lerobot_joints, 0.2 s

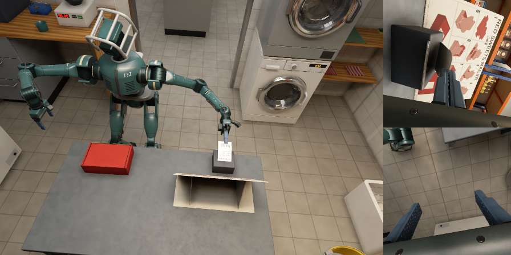R joints 109 77 -95 114 -80 101 -53, 379 -364 164, 0 0 -100, 100 0 0, 90. L joints 140 128 -127 87 -51 34 -159, 397 660 118, 99 0 -16, 16 -1 99, 0. Torso joints 290. Base. Camera 1214 465 1194, -64 -1 -76, -6 100 4
{"right_j1.pos": 108.8, "right_j2.pos": 77.4, "right_j3.pos": -94.5, "right_j4.pos": 113.9, "right_j5.pos": -80.4, "right_j6.pos": 101.0, "right_j7.pos": -52.8, "right_grip.pos": 81, "left_j1.pos": 140.4, "left_j2.pos": 127.7, "left_j3.pos": -127.4, "left_j4.pos": 86.6, "left_j5.pos": -51.2, "left_j6.pos": 34.4, "left_j7.pos": -159.2, "left_grip.pos": 0, "t1.pos": 290.0, "forward.pos": 0.0, "left.pos": 0.0, "turn_left.pos": 0.0}

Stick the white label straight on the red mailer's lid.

{"right_j1.pos": 107.0, "right_j2.pos": 67.0, "right_j3.pos": -95.4, "right_j4.pos": 107.0, "right_j5.pos": -80.4, "right_j6.pos": 98.0, "right_j7.pos": -49.7, "right_grip.pos": 45, "left_j1.pos": 122.3, "left_j2.pos": 118.3, "left_j3.pos": -112.7, "left_j4.pos": 90.5, "left_j5.pos": -63.5, "left_j6.pos": 37.1, "left_j7.pos": -135.3, "left_grip.pos": 0, "t1.pos": 289.3, "forward.pos": 0.0, "left.pos": 0.0, "turn_left.pos": 0.0}
